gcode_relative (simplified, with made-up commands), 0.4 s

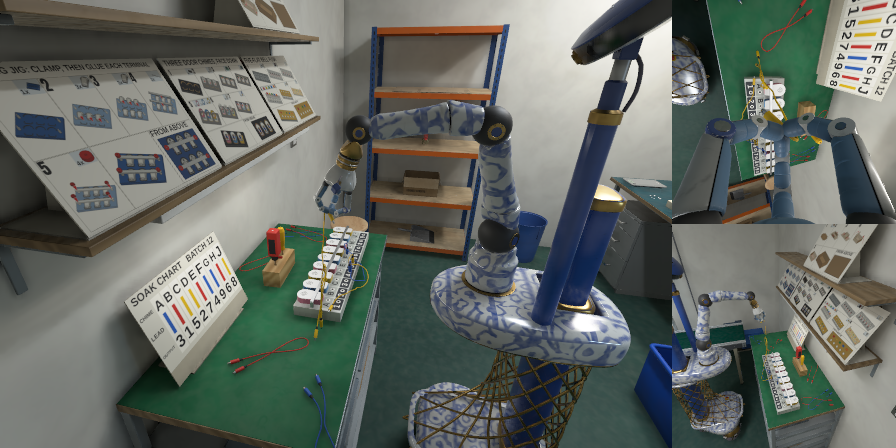R 547 125 421, 33 2 -94, 85 -43 29, 1, tips 0 -9 130, 8 2 134, -8 2 134. Base. Camera 286 1028 837, 23 -87 -43, -97 -26 0

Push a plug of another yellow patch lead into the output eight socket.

G91 G1 X-0.2 Y-0.8 Z24.6 A-1.0 B-0.3 C1.2 S0.0
